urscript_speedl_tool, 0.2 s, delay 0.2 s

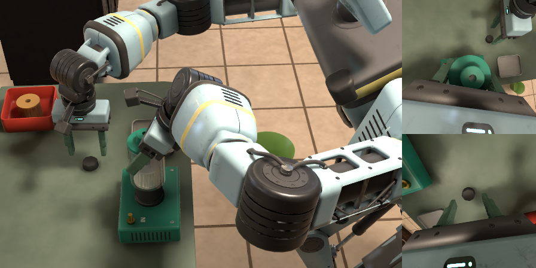R -250 932 981, 0 100 -1, -100 0 2, 59. L -119 825 853, -52 84 15, 28 0 96, 68. Base. Camera 1786, 0 67 74, 100 0 0

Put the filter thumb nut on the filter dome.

speedl(in_tool([0.004, -0.002, 0.066, 0.00, 0.00, 0.00]), a=5) # right
rq_move(137) # right
speedl(in_tool([-0.022, -0.001, 0.035, 0.00, 0.00, 0.00]), a=5) # left
rq_move(110) # left
set_base([0.000, 0.000, 0.00])
